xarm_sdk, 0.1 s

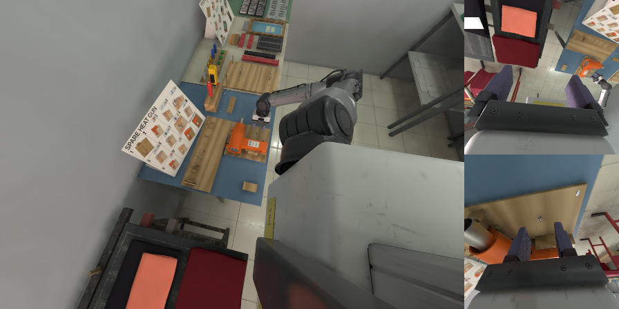R 99 -560 917, 0 24 -97, -100 4 1, 44. L 454 119 1521, 0 0 -100, 0 -100 0, 94. Base. Head -80 69. Camera 170 -55 1710, 6 -36 -93, -98 -17 0
right.set_servo_cartesian([98.9, -560.1, 916.6, 179.5, 13.9, -92.5])
right.set_gripper_position(397)
left.set_servo_cartesian([453.7, 118.6, 1520.6, -180.0, 0.0, 0.0])
left.set_gripper_position(850)
base.move(0.0, 0.0, 0.0)
head.move(-80.0, 68.7)

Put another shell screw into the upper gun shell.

right.set_servo_cartesian([100.5, -554.6, 917.9, 179.6, 27.8, -92.2])
left.set_servo_cartesian([453.8, 118.5, 1520.8, -180.0, 0.0, 0.0])
head.move(-79.9, 68.7)
